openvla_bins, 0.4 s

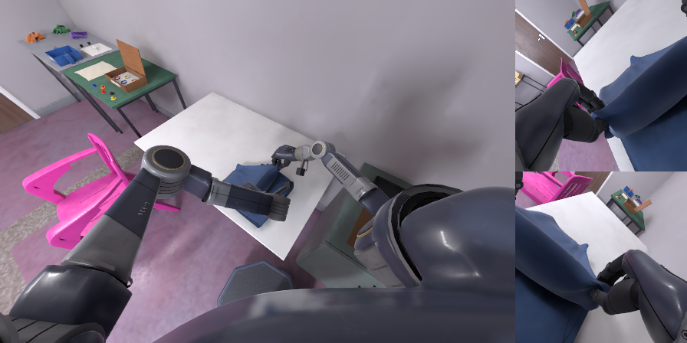R 97 -28 797, -14 46 88, -85 -51 13, 2, tips 19 42 123, 20 61 126, 4 58 125, -13 53 121, -28 55 109. L -37 109 710, -14 46 88, 66 70 -26, 1, tips 16 -44 122, 20 -61 126, 4 -60 125, -13 -55 122, -28 -56 109. Base. Head -15 56. Camera 1580, 0 -56 -83

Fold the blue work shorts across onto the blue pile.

148 155 141 140 117 135 0 128 128 128 128 128 128 128 128 128 128 128 128 128 128 128 148 155 139 139 117 136 1 128 128 128 128 128 128 128 128 128 128 128 128 128 128 128 128 128 128 128 128
